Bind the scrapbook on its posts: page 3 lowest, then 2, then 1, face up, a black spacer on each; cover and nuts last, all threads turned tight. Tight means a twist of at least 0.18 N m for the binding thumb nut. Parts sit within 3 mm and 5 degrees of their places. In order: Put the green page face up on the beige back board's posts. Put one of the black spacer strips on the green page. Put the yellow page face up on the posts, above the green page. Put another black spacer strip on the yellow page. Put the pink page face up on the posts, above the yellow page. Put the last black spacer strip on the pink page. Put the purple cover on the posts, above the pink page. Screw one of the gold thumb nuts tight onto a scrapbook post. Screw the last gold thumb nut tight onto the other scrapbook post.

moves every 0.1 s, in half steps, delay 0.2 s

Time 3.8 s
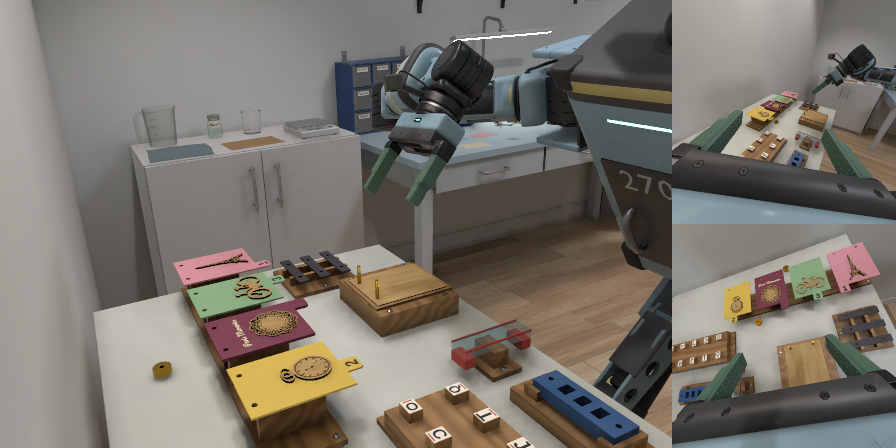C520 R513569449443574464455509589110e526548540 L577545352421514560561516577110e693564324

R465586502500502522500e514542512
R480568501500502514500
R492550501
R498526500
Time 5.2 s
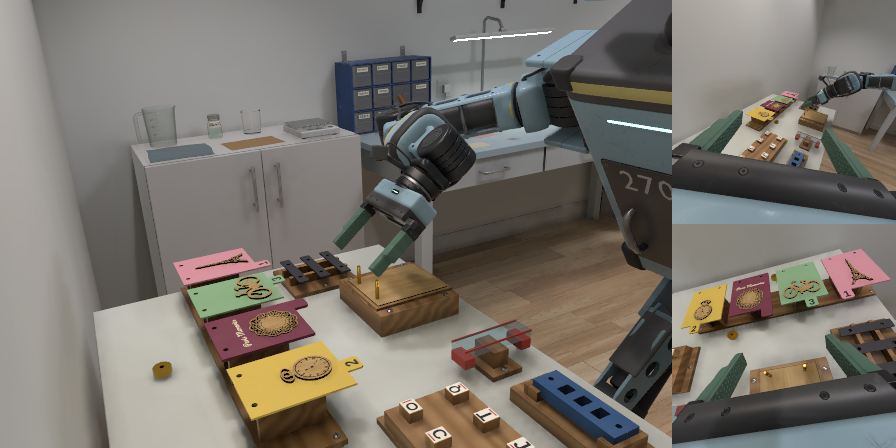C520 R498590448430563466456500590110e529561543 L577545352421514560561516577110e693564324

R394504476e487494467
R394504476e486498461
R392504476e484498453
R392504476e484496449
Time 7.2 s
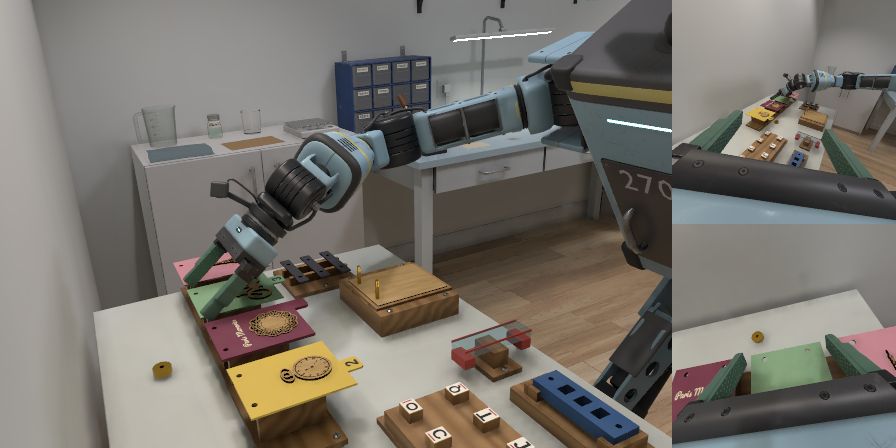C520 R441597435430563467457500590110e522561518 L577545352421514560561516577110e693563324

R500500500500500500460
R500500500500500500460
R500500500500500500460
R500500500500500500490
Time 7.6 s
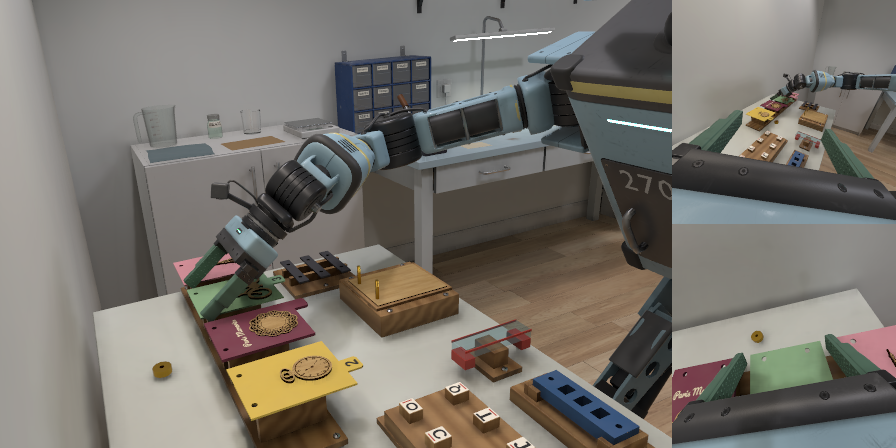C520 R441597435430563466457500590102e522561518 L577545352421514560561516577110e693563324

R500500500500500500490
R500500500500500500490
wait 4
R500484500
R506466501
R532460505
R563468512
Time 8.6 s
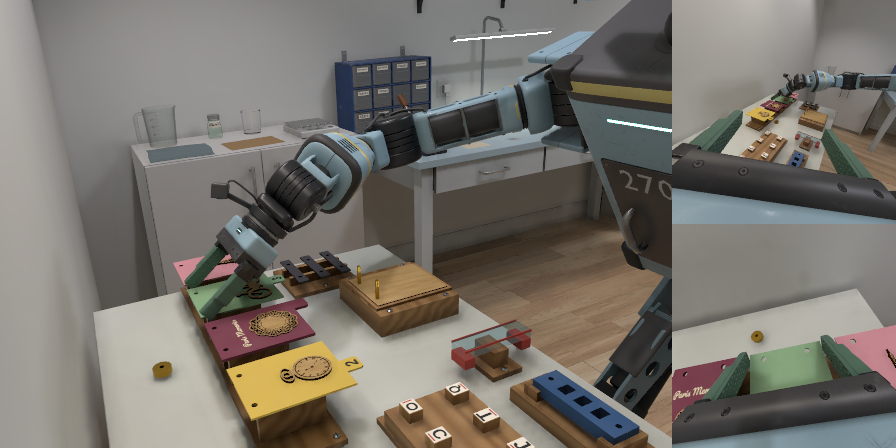C520 R441596435430563466457500590099e522560518 L577545352421514560561516577110e693563324

R586482518e509492558
R598494520
R604500521
R604502521
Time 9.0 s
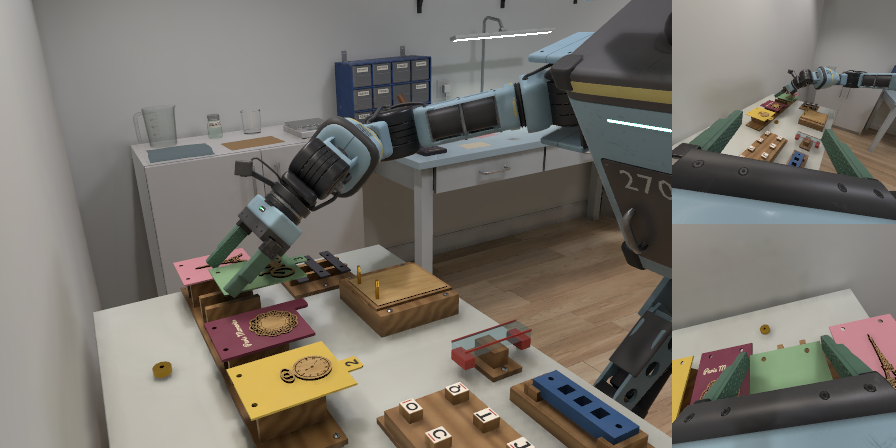C520 R453589437429562466457500590099e523558526 L577545352421514560561516577110e693564324

R604500521
R604500521e513500535
R606500522e511498530
R604502521e510504526
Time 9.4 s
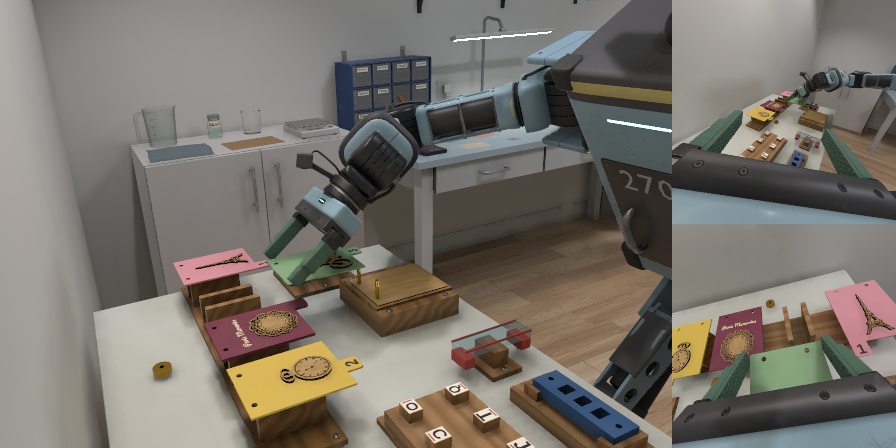C520 R475589442429562466457500590099e526560537 L577545352421514560561516577110e693564324

R596506520e508508515
R583508516e505508509
R553518511
R526528504
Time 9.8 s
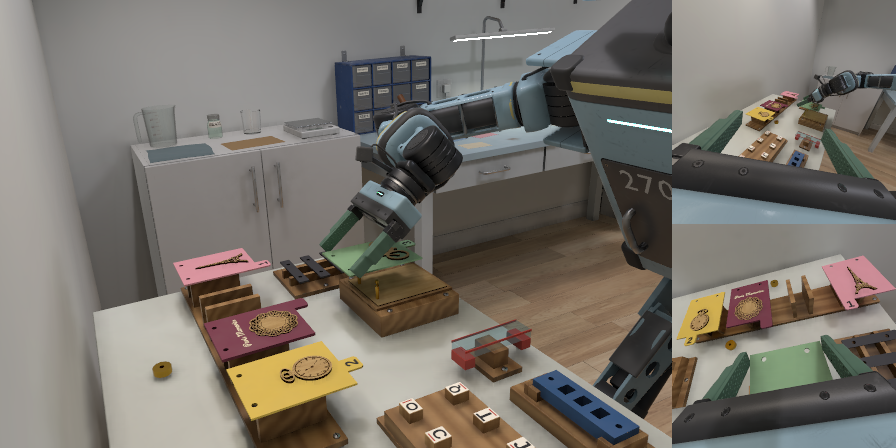C520 R497590447429562466457500590099e528560542 L577545352421514560561516577110e693564324

R510522502
hold
hold
hold
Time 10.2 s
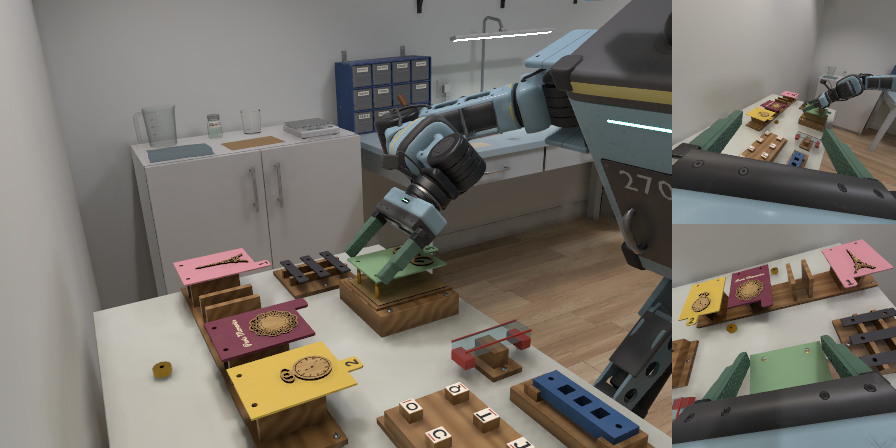C520 R504594448430563467457500590099e529563542 L577545352421514560561516577110e693564324

hold
R498504500
R496506501
R498506502
R500506500
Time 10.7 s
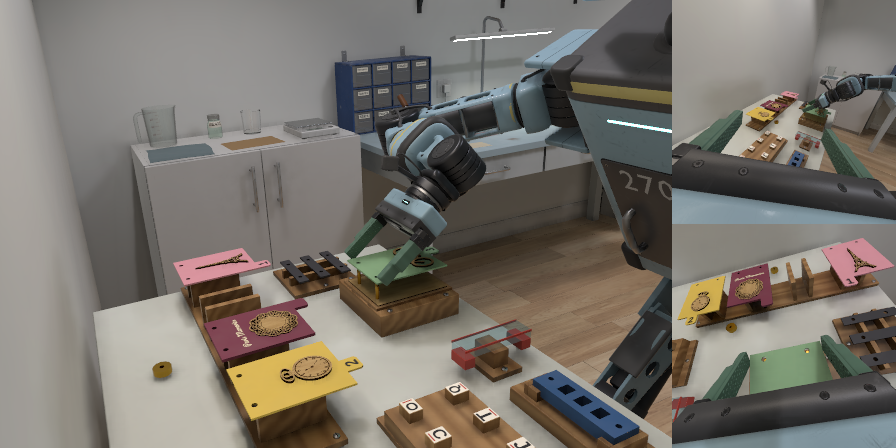C520 R504594448430563467457500590099e529563543 L577545352421514560561516577110e693564324

R500508500
R500510500
hold
hold
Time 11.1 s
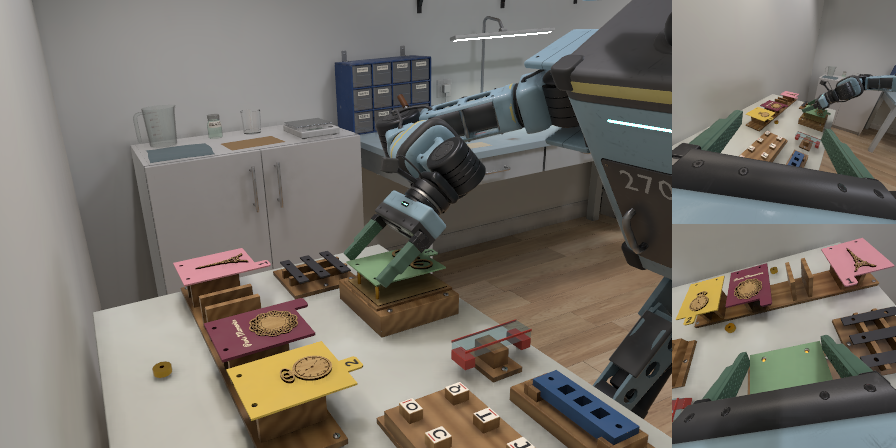C520 R504595448429562466457500590099e530564543 L577545352421514560561516577110e693564324

R500508500
R500504500
R500500500
R500498500
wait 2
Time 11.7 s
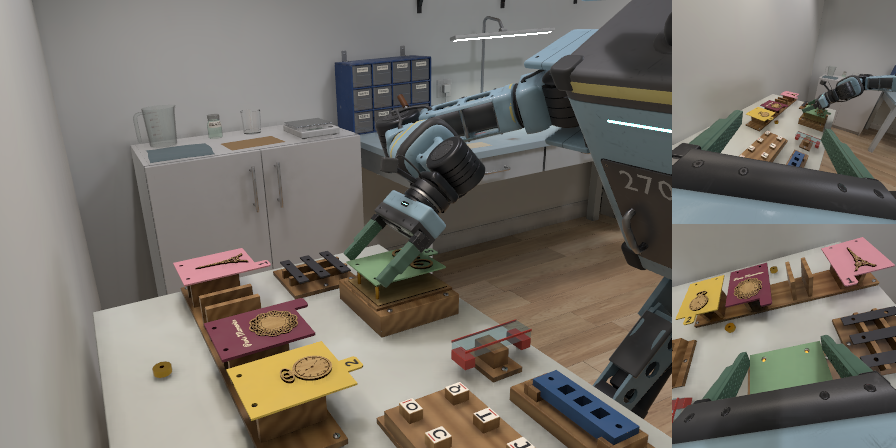C520 R504595448430563467457500590099e529564543 L577545352421514560561516577110e693564324

R500498500
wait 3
R502502498
hold
R502504498
R502504500
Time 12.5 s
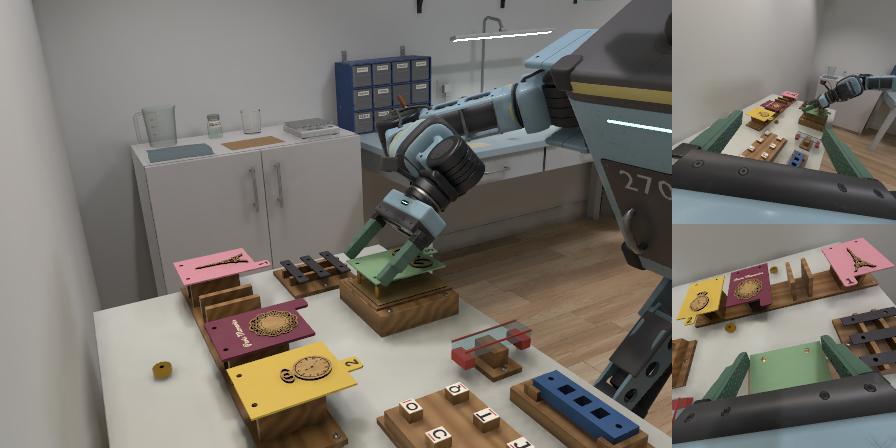C520 R504594448430563467457500590099e529563543 L577545352421514560561516577110e693564324

R500506500
R500508500
R500506500
hold
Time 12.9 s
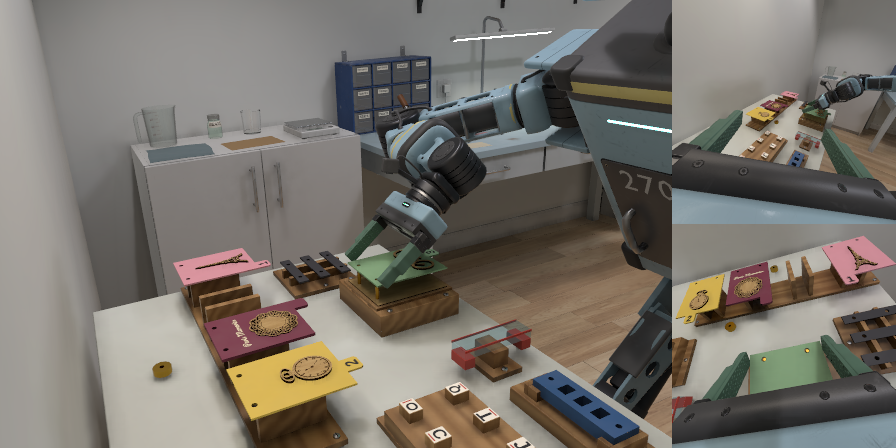C520 R504595448430563467457500590099e529564543 L577545352421514560561516577110e693564324

hold
R500504500
R498508500
R502510500
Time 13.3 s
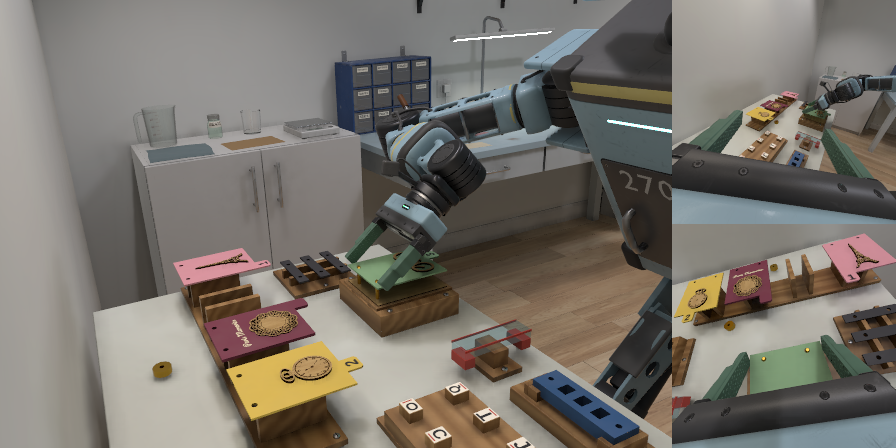C520 R504596448430563467457500590099e530564543 L577545352421514560561516577110e693564324

R504508503
R500506500
R496506499
R498508500
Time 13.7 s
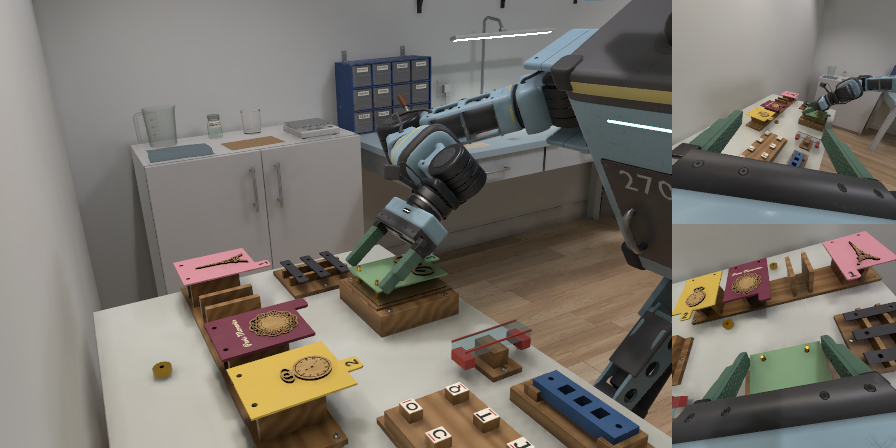C520 R504597448429562466457500590099e530565543 L577545352421514560561516577110e693564324

R502508500
R502504500
R500504500
R498514500
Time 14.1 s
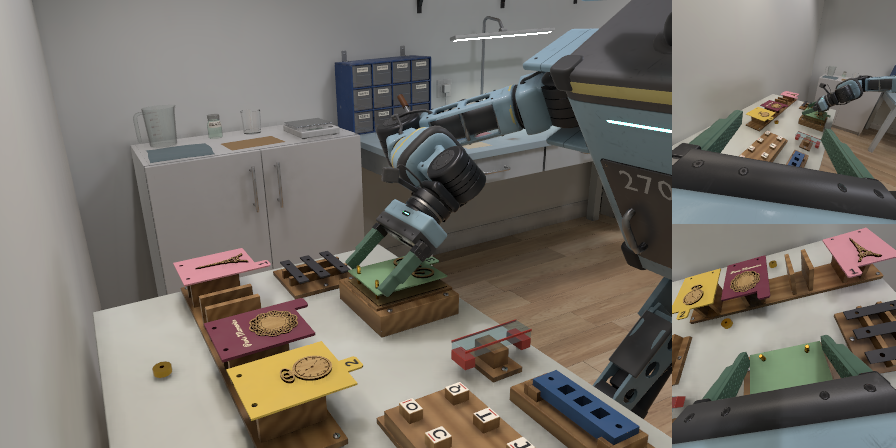C520 R504599448430563467457500590099e530566543 L577545352421514560561516577110e693564324

R498520500
R500518500
R500510500
R500504500
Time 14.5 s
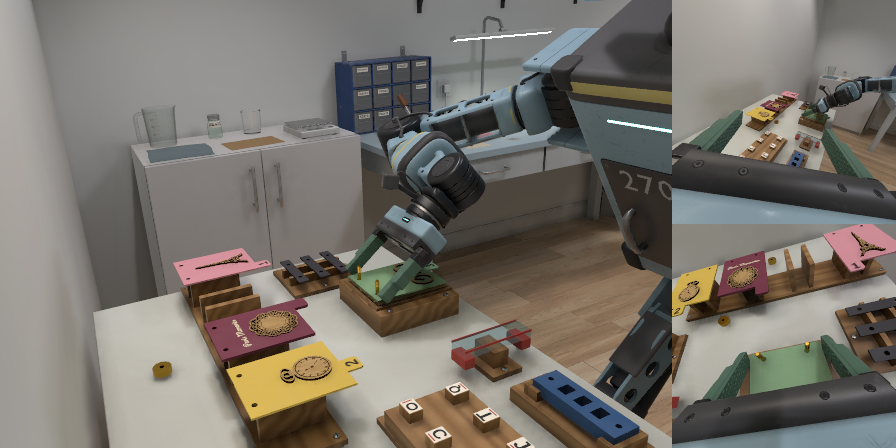C520 R504602448430563467457500590099e531567543 L577545352421514560561516577110e693564324

hold
hold
R500504500500500498511
hold
hold
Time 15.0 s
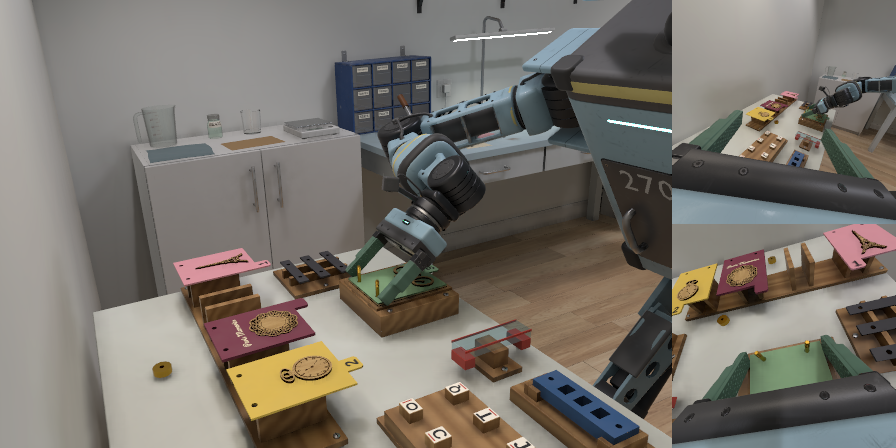C520 R504602448429562466457500590099e531568543 L577545352421514560561516577110e693564324

R500502502
R500492502
R500476502e494482499
R497454504
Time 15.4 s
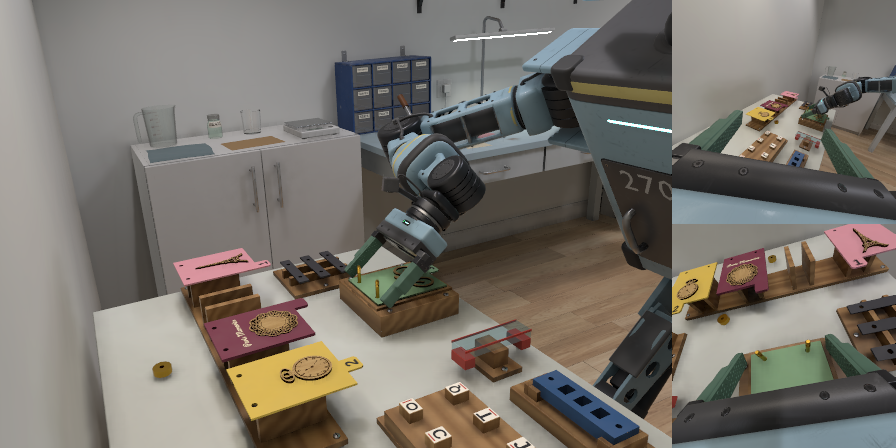C520 R504602448430563466457500590110e531568543 L577545351421514560561516577110e693564324

R494434511
R486440536
R474468569500500502500
R467494592e551462596
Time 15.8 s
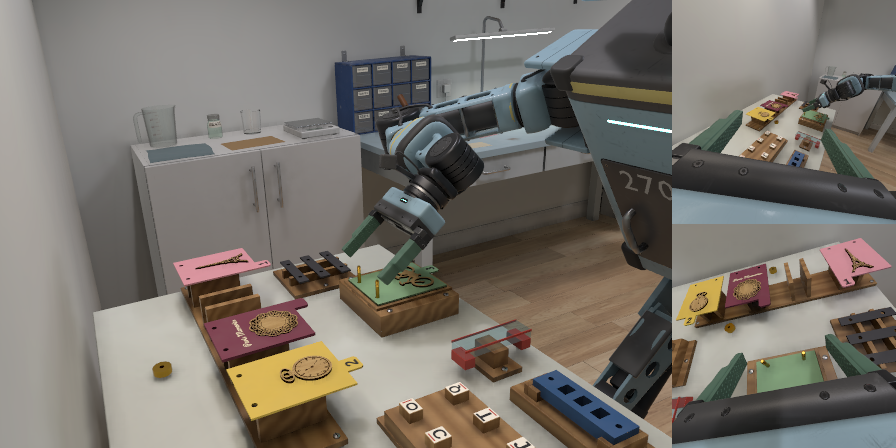C520 R503592450430563466457500590110e530563544 L577545351421514560561516577110e693564324

R466502598
R466502598
R466502598500500502500
R469514588
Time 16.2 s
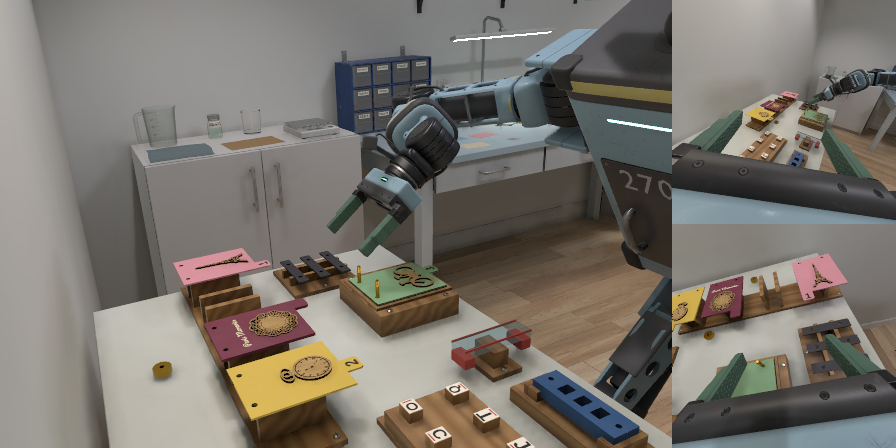C520 R496590469430562466457500590110e539555562 L577545352421514560561516577110e693563324

R476540569
R485554544
R493548519
R499532504
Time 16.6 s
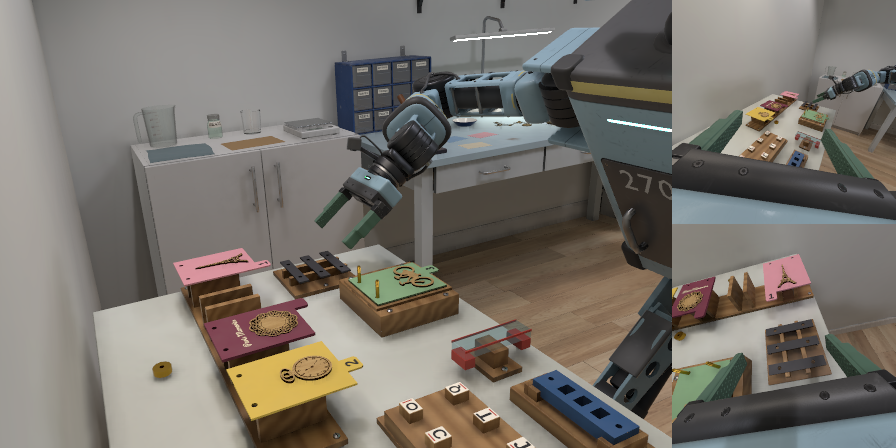C520 R491595486429562466457500590110e553549576 L577545352421514560561516577110e693564324

R500516498
hold
hold
hold
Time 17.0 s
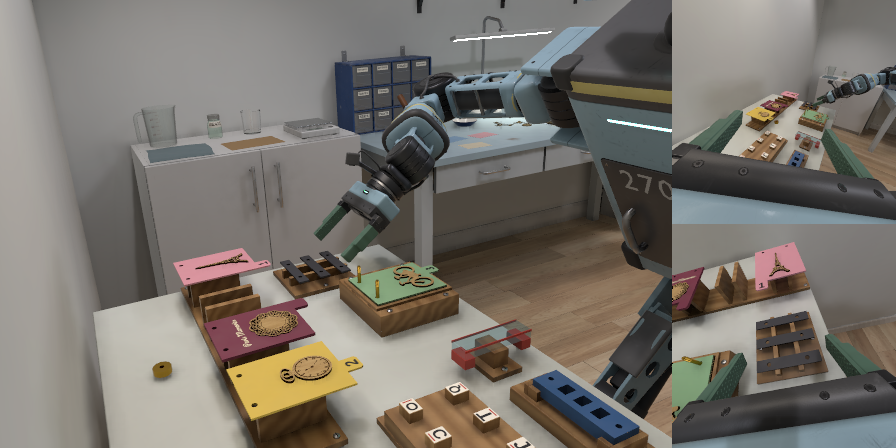C520 R490601487429562466457500590110e554550577 L577545352421514560561516577110e693563324

hold
R498512498
R498526498
R498530498
R500526500
R500516500
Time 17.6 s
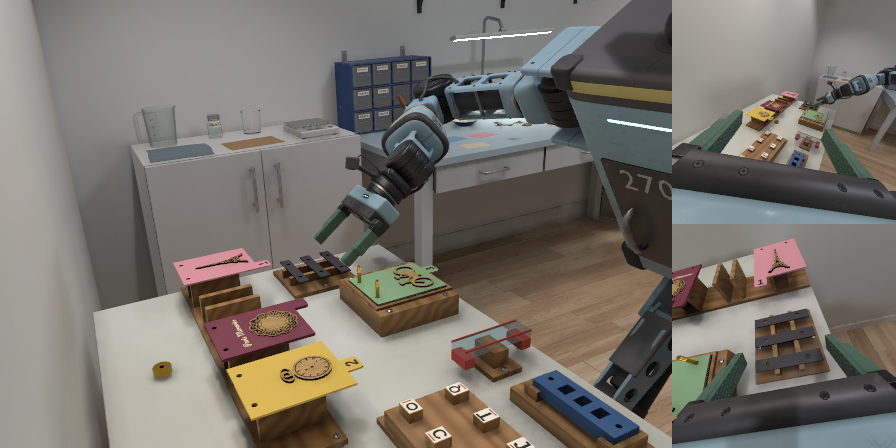C520 R490604487429562466457500590110e553552576 L577545352421514560561516577110e693563324

R500506500
hold
R502500500500498500460
R500500500500498500460
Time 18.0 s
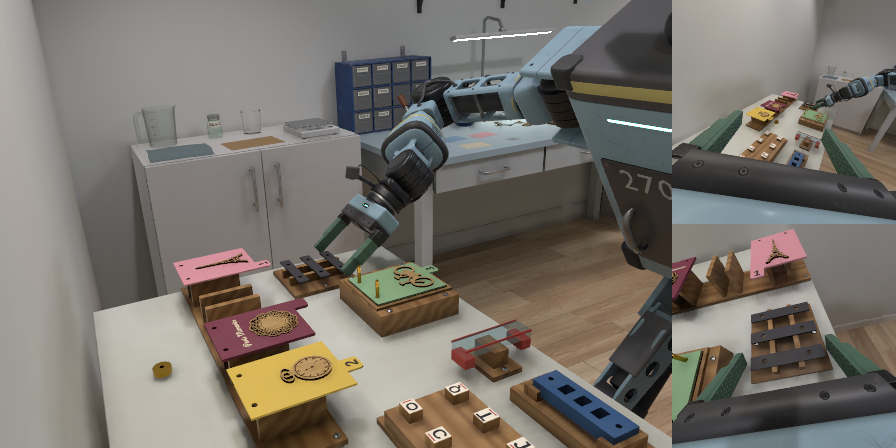C520 R490607487429562466457500590110e553553576 L577545352421514560561516577110e693563324

R500500500500500500460
R500500500500500500490
R500500500500500500490
R500500500500500500490
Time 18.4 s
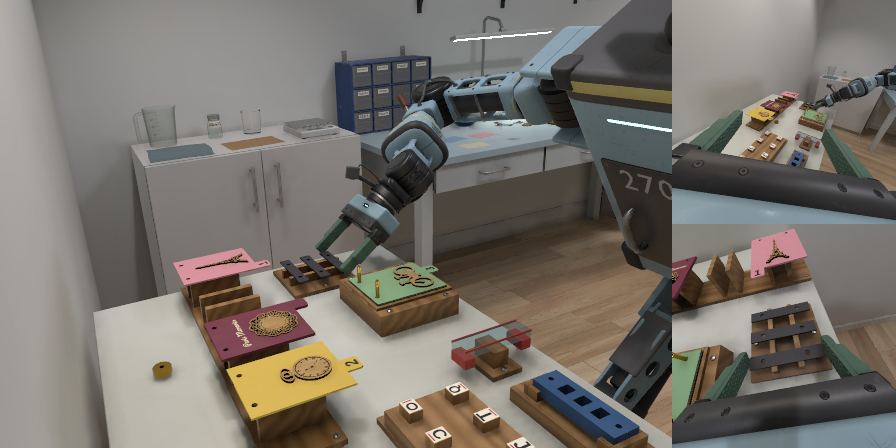C520 R490607487429562466457500590099e553553576 L577545352421514560561516577110e693563324

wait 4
R500484500
R500464500
R500438500
R501424492
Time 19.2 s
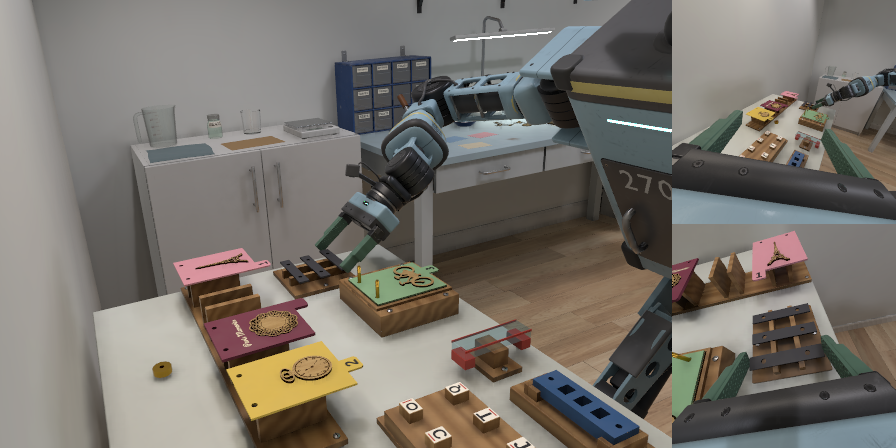C520 R490605487429562466457500590099e553552576 L577545352421514560561516577110e693563324

R512432463e478492484
R521454435500502500500e452512460
R529476414e435524441
R532494406
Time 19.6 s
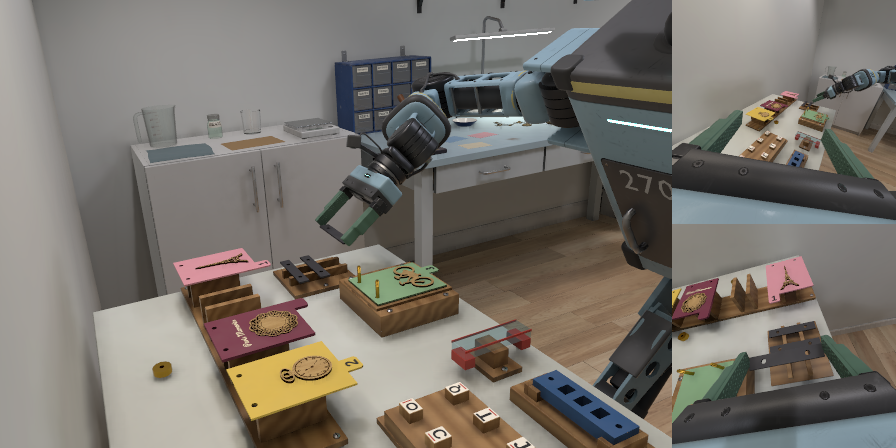C520 R492591482429562466457500590099e552549576 L577545352421514560561516577110e693564324

R532500402
R534502404
R531502412e447530406
R527506423e459522416
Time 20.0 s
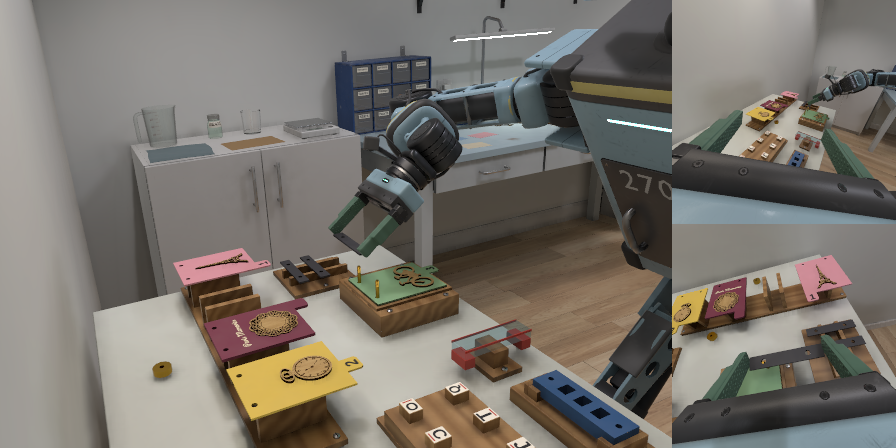C520 R499590462429562466457500590099e538556560 L577545352421514560561516577110e693563324

R518516450
R508524477
R503520494
hold
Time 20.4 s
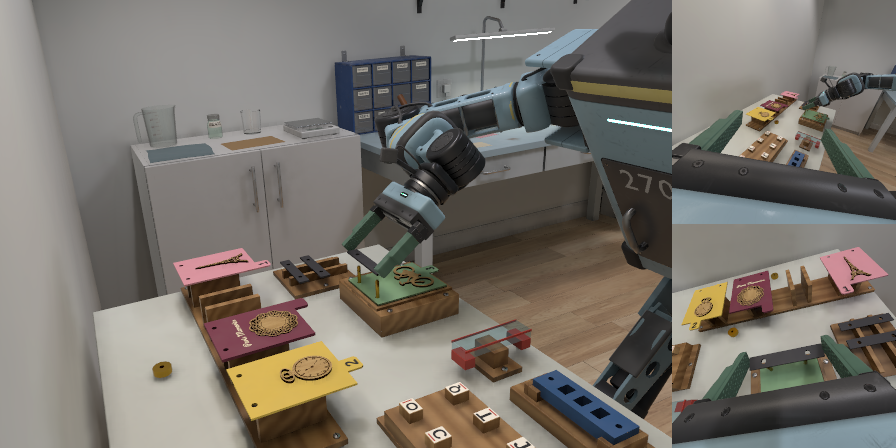C520 R503592448429562467457500590099e529562543 L577545351421514560561516577110e693563324

R500500500
hold
hold
R500500500
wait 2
R500504500
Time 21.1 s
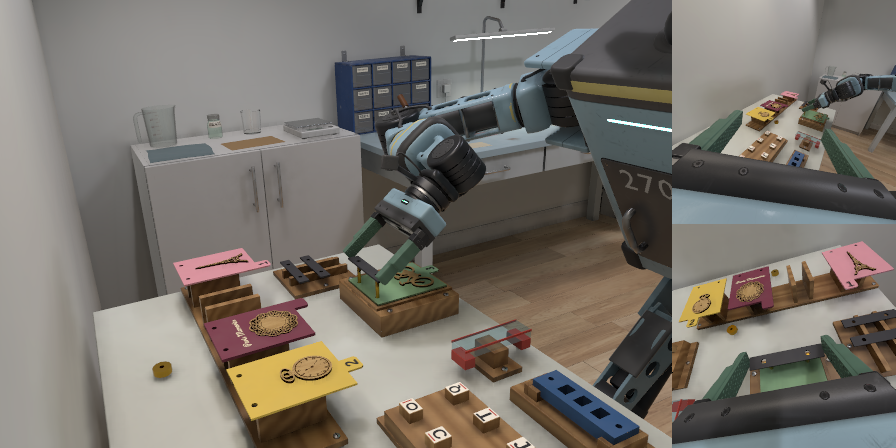C520 R503593448429561466457500590099e529563542 L577545352421514560561516577110e693563324

R500506500
R500506500
R500506500
R500508500
R500508500
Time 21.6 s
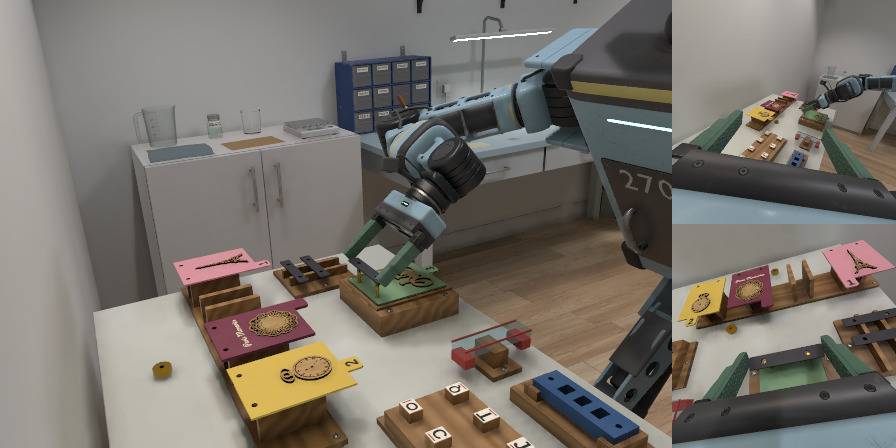C520 R503594448429561466457500590099e529564542 L577545352421514560561516577110e693563324

hold
hold
hold
hold
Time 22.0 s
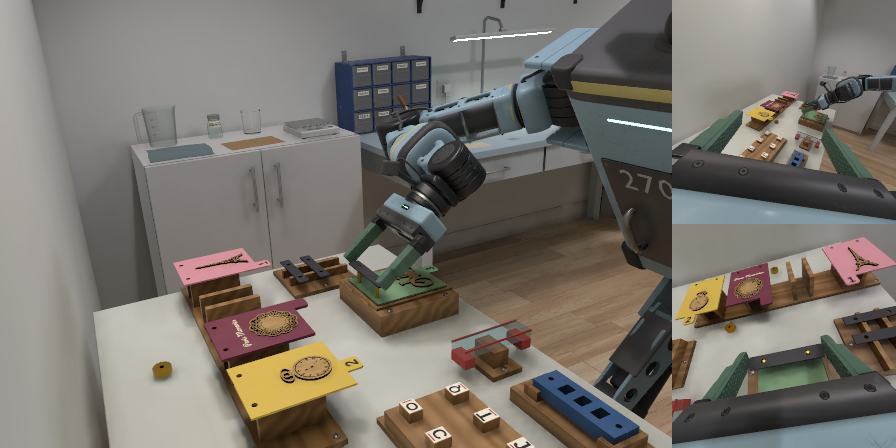C520 R504596448429561466457500590099e530564542 L577545352421514560561516577110e693563324

R500504500
R498508500
R502510500
R504508503
R500506502
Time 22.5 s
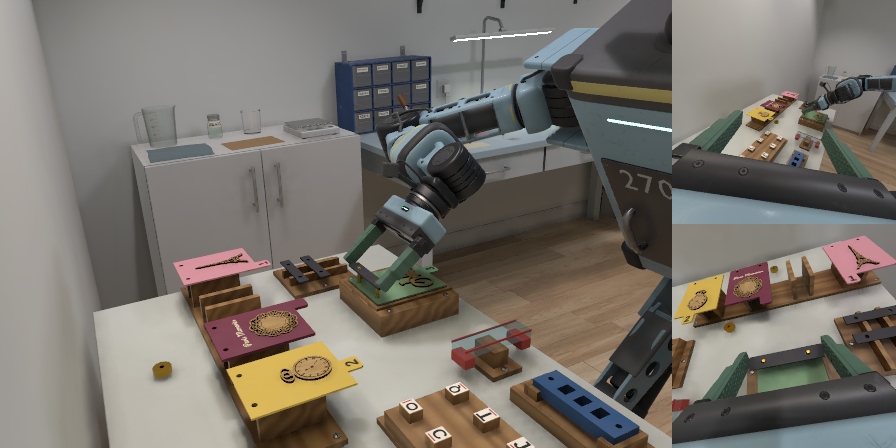C520 R503597448429562466457500590099e530565542 L577545352421514560561516577110e693563324

R496504499
R498504500
R504504503
R504504501
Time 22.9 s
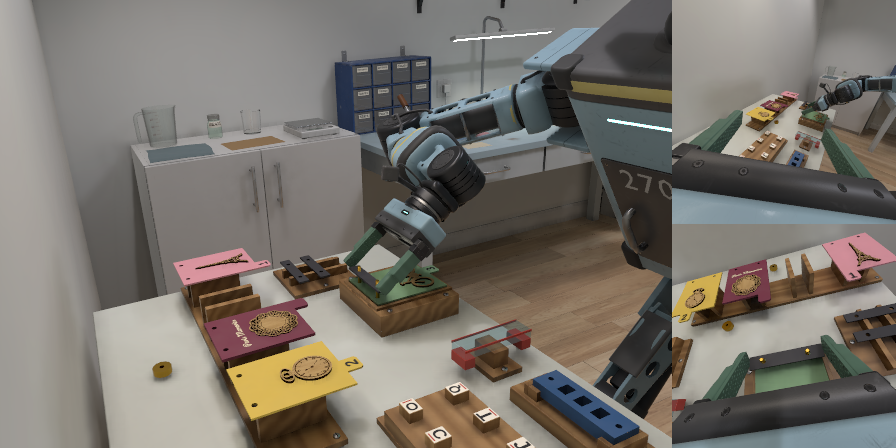C520 R503598448429561466457500590099e530566543 L577545352421514560561516577110e693563324

R500504498
R498512498
R498518500
R500516500
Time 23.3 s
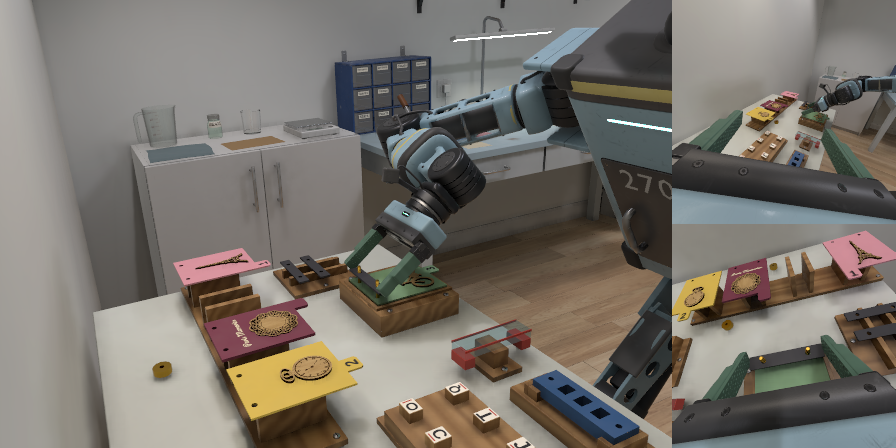C520 R504599448429561466457500590099e530566543 L577545352421514560561516577110e693563324

R500508500
hold
R500502500
hold
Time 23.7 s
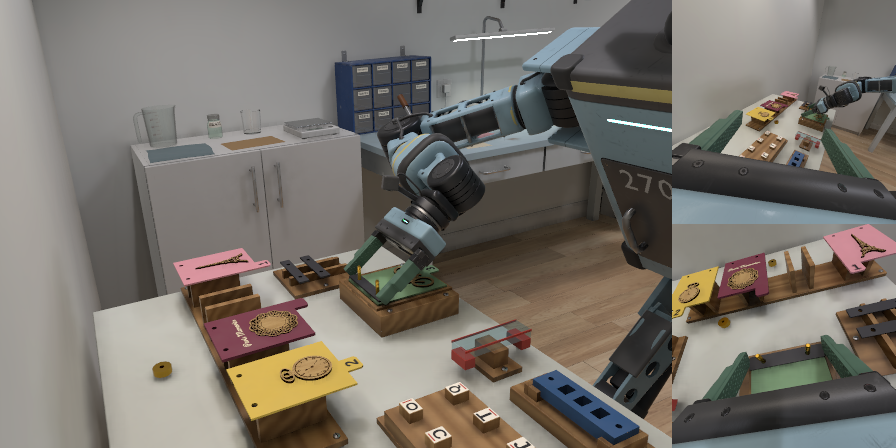C520 R503602448429561466457500590099e531567543 L577545352421514560561516577110e693563324

hold
R500502500500500500511
hold
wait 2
R500490500
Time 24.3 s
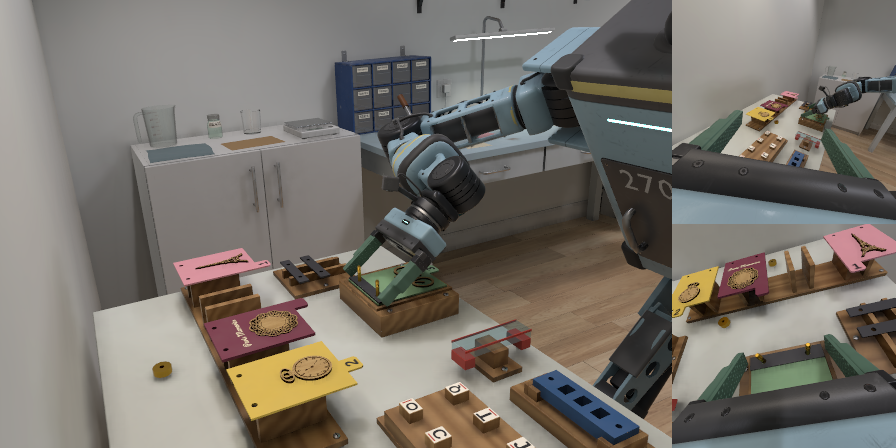C520 R504602448429561466457500590110e531568543 L577545352421514560561516577110e693563324

R500474500
R495454493e488476488
R489438480e480468474
R477446456
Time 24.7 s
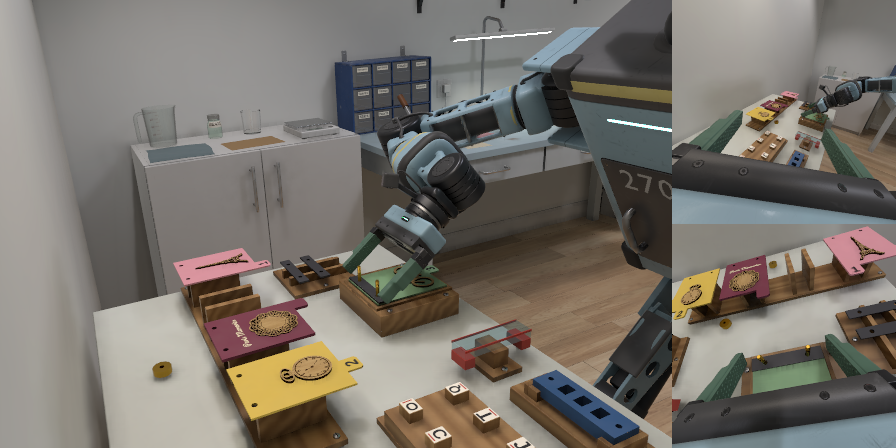C520 R503599448429561466457500590110e531567543 L577545352421514560561516577110e693563324

R461474429
R452498411
R449504404
R449502404500500500500e485498408
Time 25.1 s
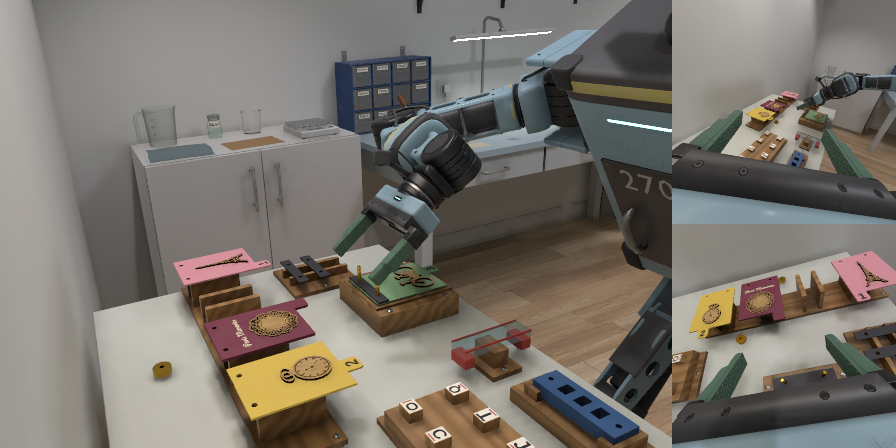C520 R499590439429561466457500590110e526563533 L577545352421514560561516577110e693563324

R451502405e489494409
R451504407e495494410
R449506406
R449504406
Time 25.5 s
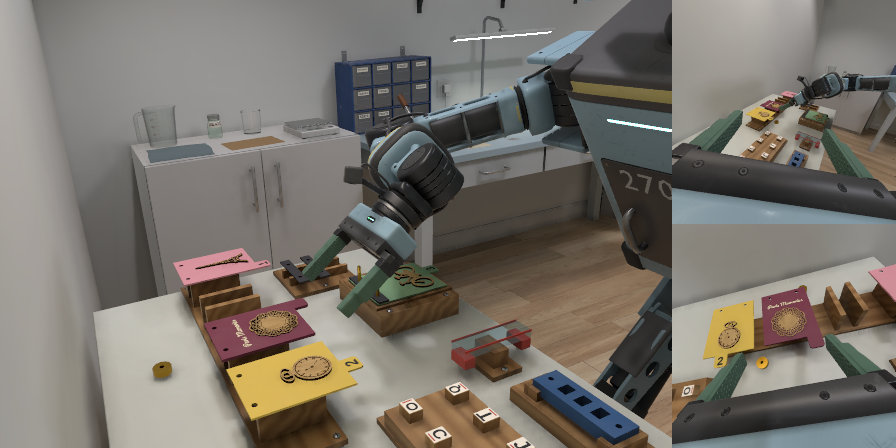C520 R488590419429562467457500590110e523563514 L577545352421514560561516577110e693563324

R451504405
R452504409
R454504413
R460504426
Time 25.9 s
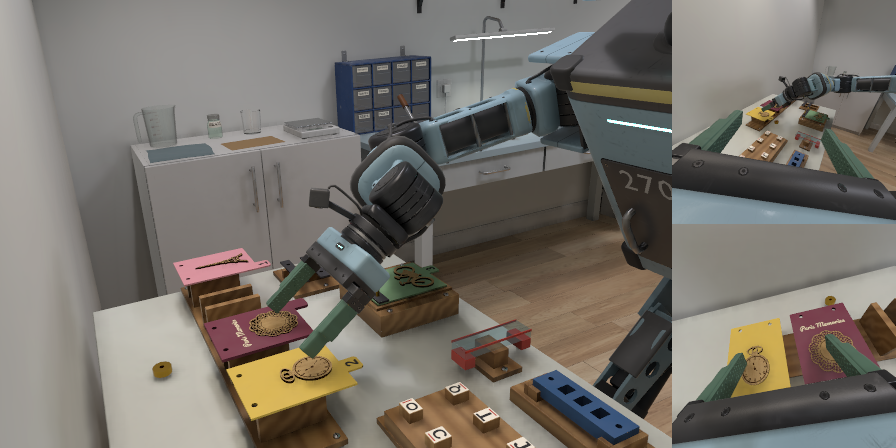C520 R477591398429562467457500590110e524562493 L577545352421514560561516577110e693563324

R471502444
R481500468
R492500487
hold
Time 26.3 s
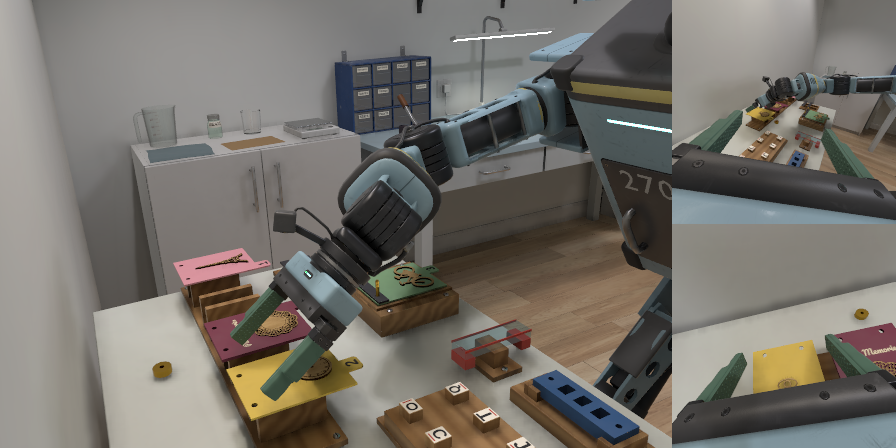C520 R469592383429562467457500590110e530559475 L577545351421514560561516577110e693563324

hold
hold
hold
R496512501e498492502
R494524501e498490500
